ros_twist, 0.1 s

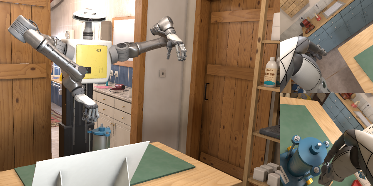R 527 -196 222, 0 -2 -100, 88 47 -1, 1, tips 18 39 121, 19 63 123, 7 48 68, -11 47 60. L 523 341 552, 0 0 -100, -100 0 0, 104, tips 9 10 133, 25 -112 135, 7 -113 135, -11 -113 131. Base. Camera 1878 -829 626, -81 56 -16, 56 83 4

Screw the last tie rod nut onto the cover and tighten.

right_twist: {linear: {x: -0.002, y: -0.004, z: 0.000}, angular: {x: 0.00, y: 0.00, z: 0.00}}
right_gripper: {position: 0.000}
right_thumb: {thumb_x: 0.000, thumb_y: 0.000, thumb_z: 0.000}
right_index: {index_x: 0.000, index_y: 0.000, index_z: 0.000}
right_middle: {middle_x: 0.000, middle_y: 0.000, middle_z: 0.000}
right_ring: {ring_x: 0.000, ring_y: 0.000, ring_z: 0.000}
left_twist: {linear: {x: -0.003, y: -0.005, z: 0.002}, angular: {x: 0.00, y: 0.00, z: 0.00}}
left_gripper: {position: 0.104}
left_thumb: {thumb_x: 0.000, thumb_y: 0.000, thumb_z: 0.000}
left_index: {index_x: 0.000, index_y: 0.000, index_z: 0.000}
left_middle: {middle_x: 0.000, middle_y: 0.000, middle_z: 0.000}
left_ring: {ring_x: 0.000, ring_y: 0.000, ring_z: 0.000}
cmd_vel: {linear: {x: 0.000, y: 0.000}, angular: {z: 0.00}}
